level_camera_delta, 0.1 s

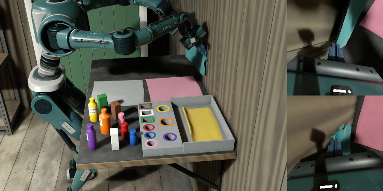R 261 603 1447, 56 80 20, -77 59 -24, 2. L 205 597 1629, 57 80 19, -75 60 -26, 3. Base. Camera 1608, -2 50 87, 100 3 0

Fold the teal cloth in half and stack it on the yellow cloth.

R503498496500499498502 L502499496500500498503 B500500500
